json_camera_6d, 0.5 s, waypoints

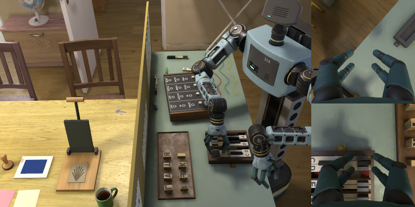R 290 220 1525, 3 95 31, -100 2 5, 42, tips 19 -29 131, 19 29 131, -19 29 131, -19 -29 131. L 459 313 1313, 31 87 39, -77 47 -44, 42, tips 19 29 130, 19 -29 131, -19 -29 131, -19 29 131. Base. Camera 1264, -4 -74 -67
{"right": {"position": [0.290, 0.220, 1.525], "rotation": [-0.039, 0.307, -0.951, -0.999, 0.020, 0.047], "gripper": 0.042, "thumb": [0.019, -0.029, 0.131], "index": [0.019, 0.029, 0.131], "middle": [-0.019, 0.029, 0.131], "ring": [-0.019, -0.029, 0.131]}, "left": {"position": [0.459, 0.313, 1.313], "rotation": [0.564, 0.163, -0.810, -0.767, 0.467, -0.440], "gripper": 0.042, "thumb": [0.019, 0.029, 0.130], "index": [0.019, -0.029, 0.131], "middle": [-0.019, -0.029, 0.131], "ring": [-0.019, 0.029, 0.131]}, "base": [0.000, 0.000, 0.000]}

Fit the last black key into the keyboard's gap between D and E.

{"right": {"position": [0.191, 0.093, 1.579], "rotation": [-0.103, 0.347, -0.932, -0.980, -0.195, 0.036], "gripper": 0.042, "thumb": [0.019, -0.030, 0.131], "index": [0.019, 0.029, 0.131], "middle": [-0.019, 0.029, 0.131], "ring": [-0.019, -0.029, 0.131]}, "left": {"position": [0.459, 0.313, 1.313], "rotation": [0.564, 0.163, -0.810, -0.767, 0.467, -0.440], "gripper": 0.042, "thumb": [0.019, 0.029, 0.130], "index": [0.019, -0.029, 0.131], "middle": [-0.019, -0.030, 0.131], "ring": [-0.019, 0.029, 0.131]}, "base": [0.000, 0.000, 0.000]}
